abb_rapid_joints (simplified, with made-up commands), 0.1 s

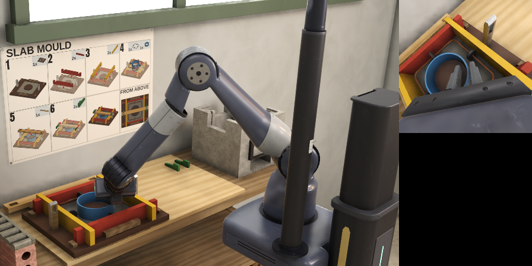R joints -53 54 86 -61 54 -52, 479 294 77, 60 -37 -71, -51 -86 0, 22. Torso joints 460. Base. Camera -773 1233 879, 65 -67 -35, -71 -71 4
MoveAbsJ [-52.8,54.0,86.2,-60.7,53.7,-52.3], v10, fine, tool0;
g_MoveTo 22.2;
Set_torso [460.0];
Set_base [0.0,0.0,0.0];

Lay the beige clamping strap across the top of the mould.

MoveAbsJ [-52.8,49.7,88.2,-60.8,52.0,-57.0], v200, fine, tool0;
g_MoveTo 25.2;
Set_base [0.0,0.1,0.0];
